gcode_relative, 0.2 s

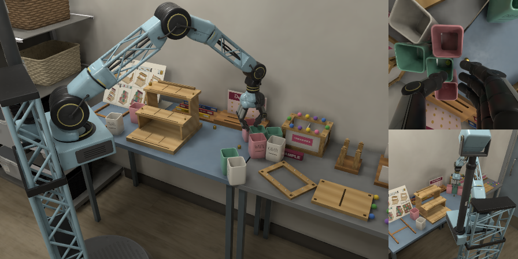R 853 -113 136, 0 0 -100, -90 44 0, 24, tips 0 -25 176, 30 23 178, 0 23 178, -30 23 178. Base. Camera -137 -1249 1020, 43 74 -52, 85 -52 -3

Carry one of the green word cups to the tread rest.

G91 G1 X-1.2 Y-0.8 Z-15.2 A-0.3 B-0.4 C0.8 S24.1
